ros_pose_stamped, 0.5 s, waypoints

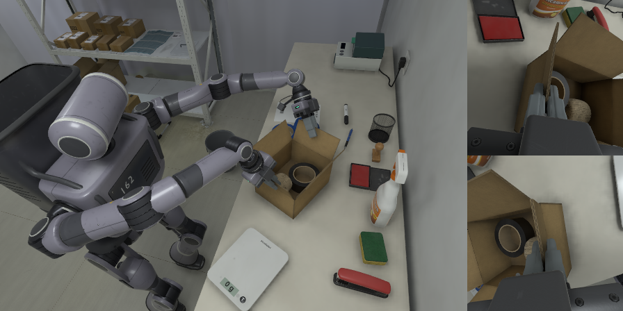R 563 121 170, 42 21 -88, -42 -82 -39, 7. L 652 367 180, 45 -55 -71, -42 -83 38, 7. Camera 691 -423 915, -29 62 -73, 94 31 -11
right_pose: {position: {x: 0.5630, y: 0.1212, z: 0.1704}, orientation: {x: -0.936, y: 0.256, z: -0.181, w: 0.160}}
right_gripper: {position: 0.0070}
left_pose: {position: {x: 0.6524, y: 0.3668, z: 0.1801}, orientation: {x: 0.912, y: -0.148, z: 0.286, w: 0.254}}
left_gripper: {position: 0.0071}

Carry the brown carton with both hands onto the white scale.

right_pose: {position: {x: 0.5586, y: 0.0941, z: 0.2029}, orientation: {x: -0.935, y: 0.255, z: -0.186, w: 0.160}}
right_gripper: {position: 0.0072}
left_pose: {position: {x: 0.6467, y: 0.3401, z: 0.2137}, orientation: {x: 0.910, y: -0.148, z: 0.285, w: 0.261}}
left_gripper: {position: 0.0072}
